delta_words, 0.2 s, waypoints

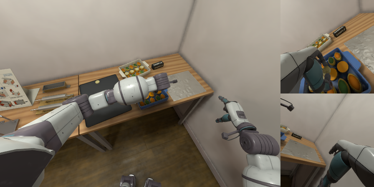R 480 583 316, 9 83 55, 14 -56 82, 86, tips 21 -14 152, 22 130 153, 9 54 93. L 90 654 514, 0 100 0, 38 0 -93, 17, tips 24 -32 134, 26 -83 135, 9 -55 83. Base. Head 9 53. Camera 1518, 0 80 60, 100 0 0

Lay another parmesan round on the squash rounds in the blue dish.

R right 0 open 1t500500500i500500500m500500500 L left 1 down 8 tipaway 0 close 4t500497499i501504499m500500501 B500500500
